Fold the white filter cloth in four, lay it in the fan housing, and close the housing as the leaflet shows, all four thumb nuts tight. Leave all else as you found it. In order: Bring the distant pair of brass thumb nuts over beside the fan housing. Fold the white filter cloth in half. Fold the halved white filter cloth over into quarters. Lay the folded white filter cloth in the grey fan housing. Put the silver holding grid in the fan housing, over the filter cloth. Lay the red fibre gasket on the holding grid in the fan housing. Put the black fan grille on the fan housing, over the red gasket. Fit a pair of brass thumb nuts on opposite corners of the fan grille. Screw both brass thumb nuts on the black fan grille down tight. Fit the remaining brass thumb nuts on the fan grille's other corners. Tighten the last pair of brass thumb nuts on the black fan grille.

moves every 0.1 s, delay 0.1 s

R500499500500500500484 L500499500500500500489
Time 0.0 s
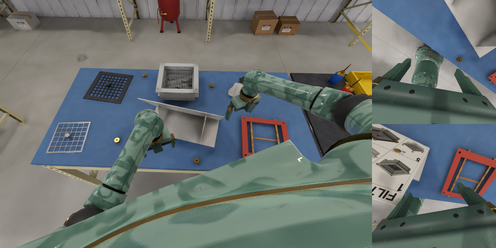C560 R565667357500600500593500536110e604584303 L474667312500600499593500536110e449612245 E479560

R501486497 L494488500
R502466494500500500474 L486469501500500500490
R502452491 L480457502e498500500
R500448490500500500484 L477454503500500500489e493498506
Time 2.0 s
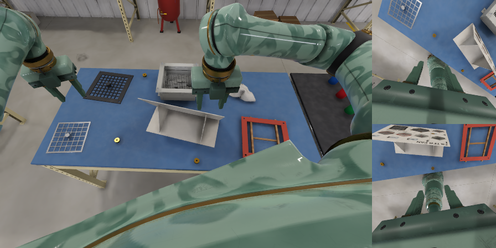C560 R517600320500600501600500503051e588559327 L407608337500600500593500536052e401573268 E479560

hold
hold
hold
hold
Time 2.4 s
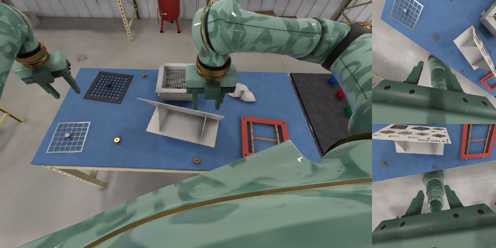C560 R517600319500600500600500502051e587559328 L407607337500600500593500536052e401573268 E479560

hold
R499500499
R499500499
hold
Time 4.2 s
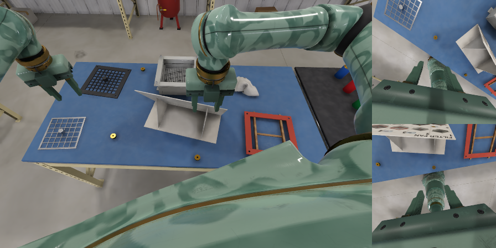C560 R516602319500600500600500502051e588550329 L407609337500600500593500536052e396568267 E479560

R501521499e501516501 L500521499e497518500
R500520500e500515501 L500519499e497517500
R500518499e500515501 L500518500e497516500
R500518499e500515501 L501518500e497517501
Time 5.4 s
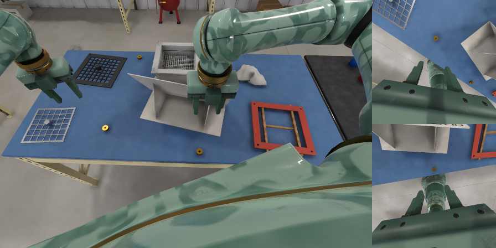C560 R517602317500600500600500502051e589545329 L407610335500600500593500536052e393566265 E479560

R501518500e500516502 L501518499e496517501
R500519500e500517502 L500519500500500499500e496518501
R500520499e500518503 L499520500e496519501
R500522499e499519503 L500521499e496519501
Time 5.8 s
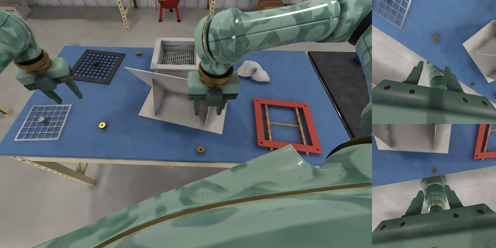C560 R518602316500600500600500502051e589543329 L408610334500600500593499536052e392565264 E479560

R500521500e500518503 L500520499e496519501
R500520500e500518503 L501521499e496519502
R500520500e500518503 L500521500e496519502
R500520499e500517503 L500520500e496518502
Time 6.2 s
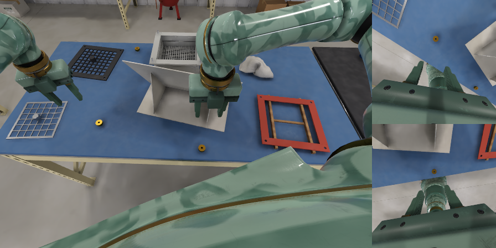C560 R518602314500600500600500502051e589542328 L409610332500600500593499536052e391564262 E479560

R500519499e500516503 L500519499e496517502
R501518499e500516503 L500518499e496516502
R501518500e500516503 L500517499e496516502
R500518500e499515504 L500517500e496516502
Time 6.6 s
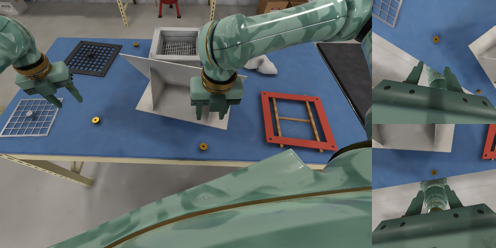C560 R519602312500600500600500502051e590541328 L409610330500600500593500536052e390563261 E479560

R500518500e499516504 L500519500e495516502
R500518499e499516504 L500519499e495516502
R500517499e499515504 L500517499e495515502
R500518500e499514504 L501517499e495515502
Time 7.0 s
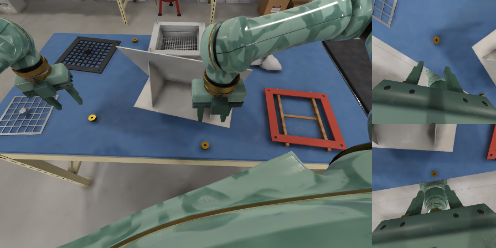C560 R520602310500600500600500502051e590540327 L410610328500600500593500536052e389562259 E479560

R500518500e499514504 L500518499e495515502
R500516500e499513504 L500516500e494513503
R500513499e499511505 L500512500e493511503
R501509499e499507504 L500509499e494508503
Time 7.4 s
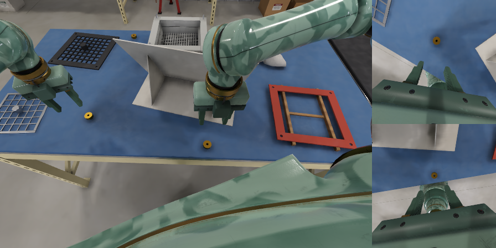C560 R521600307500600500600500502051e590537326 L411608325500600500593500536052e387559257 E479560

R501505499e500502502 L500504499e496502501
R500501499e501498501
R500500499
hold
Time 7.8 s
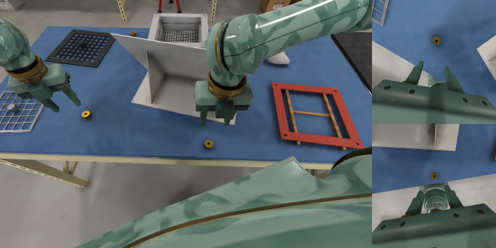C560 R521599306500600500600500502051e590535326 L412607325500600501593499536052e386557257 E479560

hold
R500517500 L496510511
R501534499 L492519522499501501500
R501543500 L490524528
R501539500500501501500 L491522527
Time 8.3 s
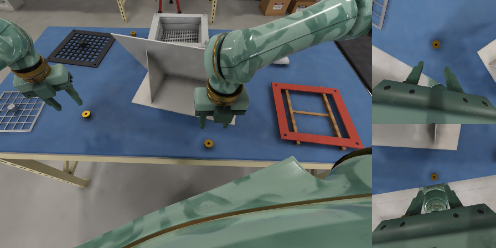C560 R522608306500600500600500502051e590543327 L409612330500600499593500536052e392560262 E479560

R501524499 L494514516
L498505505
R500500499
hold
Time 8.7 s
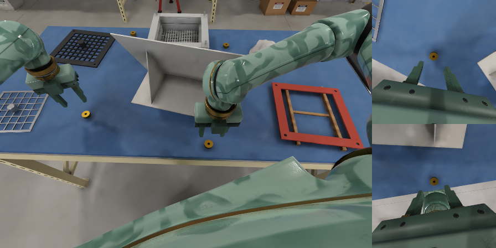C560 R522617306500600500600500502051e590547326 L407617336500600499594500535052e395562265 E479560

R500503500 L500503500
R500520500 L499520501
R500537501 L498537502
R500540501 L498541503
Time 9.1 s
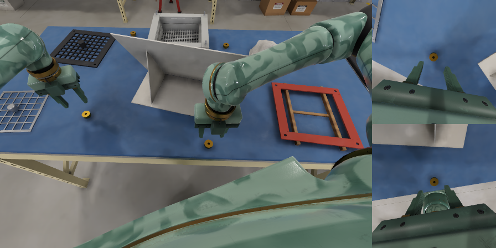C560 R522622306500600500600500501051e589552326 L407622336500600499593501536052e397566266 E479560

R500534500 L499534502
R501527499 L499526500
R501522499 L500522499
R500513500 L500513500
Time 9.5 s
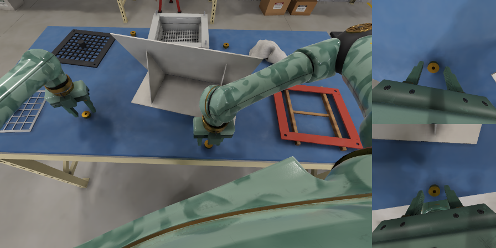C560 R522636306500600500600500501051e589560324 L406636337500600499593501535052e402571266 E479560

hold
hold
R500500500500500500460 L500501500500500500460
R500500500500500500460 L500501500500500500460
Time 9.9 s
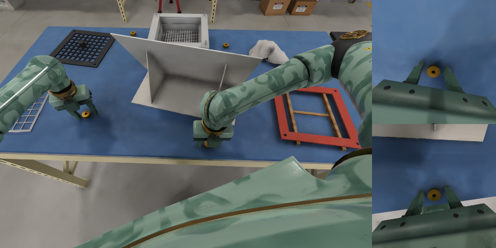C560 R522638307500600500600500502051e589561324 L406638337500600500594501535051e402571266 E479560

R500500500500500500460 L499500499500499500461
R500500500500500500490
R500500500500500500490
R500500500500500500490
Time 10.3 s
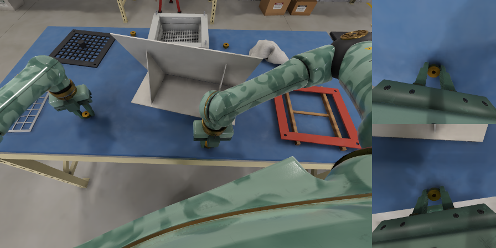C560 R522638307500600500600500502029e589561324 L406638337500600500593500536027e402571266 E479560

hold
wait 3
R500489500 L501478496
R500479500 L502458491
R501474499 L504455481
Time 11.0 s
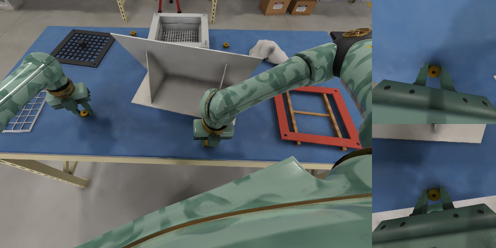C560 R522634307499600500600501502029e589558324 L407630335500600500593500536027e398569264 E479560

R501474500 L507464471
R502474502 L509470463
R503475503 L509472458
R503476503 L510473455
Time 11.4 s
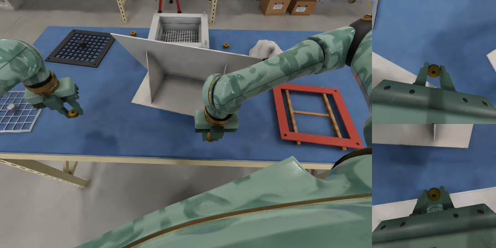C560 R523623308499600500600501502022e591551325 L410617322499600501593500536027e386563253 E479560

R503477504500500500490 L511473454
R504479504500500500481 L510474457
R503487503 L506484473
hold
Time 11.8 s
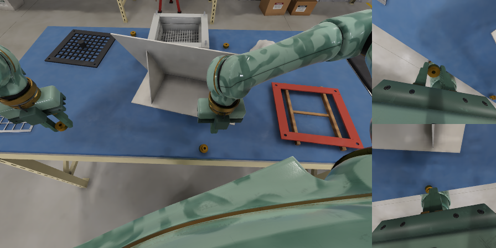C560 R524615309499600500600501502000e594546325 L414607306500600501593500536027e378557244 E479560

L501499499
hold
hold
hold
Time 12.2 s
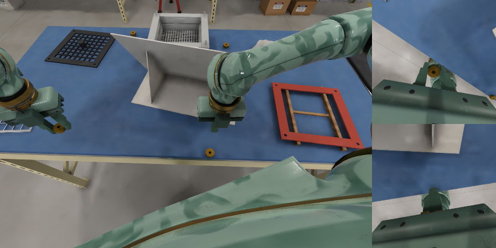C560 R524615309499600500600501502000e594546325 L414607306500600500593500536027e378557243 E479560

R497502479500504500540
R495504461500507499540
R496503469501505499540
R499500488501502500516
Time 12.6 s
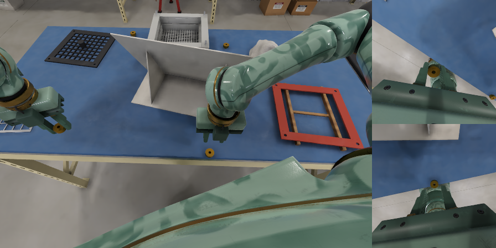C560 R522616299500600501600500495044e588547327 L414607306500600500593500536027e378557244 E479560

hold
hold
hold
hold
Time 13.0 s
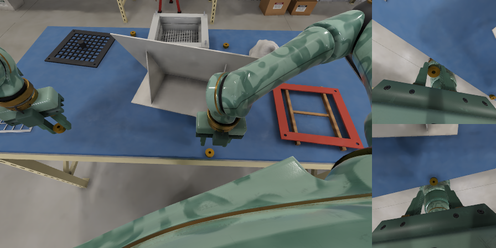C560 R522616299500600501600500495052e587547327 L414607306500600500593500536027e378557243 E479560

R500520500
R500539500
R500542500
R500534500
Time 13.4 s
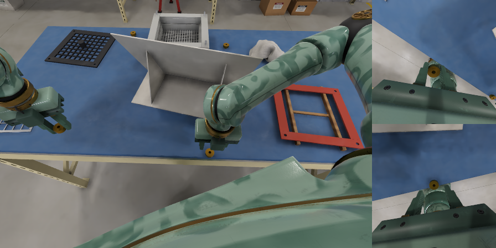C560 R522629299500600500600500495052e587556326 L414607306500600500593500536027e378557243 E479560

R501527499
R501522499
R500513500
hold
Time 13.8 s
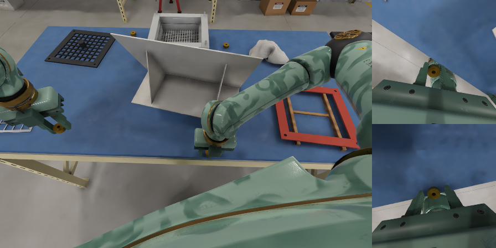C560 R522638299500600500600500495052e587562324 L414607306500600500593500536027e378557243 E479560

hold
R500500499500500500460
R501500500500500500460
R501500500500500500462
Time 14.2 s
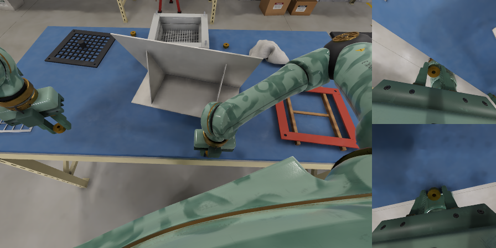C560 R522638299500600500600500495027e587562324 L414607306500600500593500536027e378557243 E479560

R500499500
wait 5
R501499499
hold
hold
hold
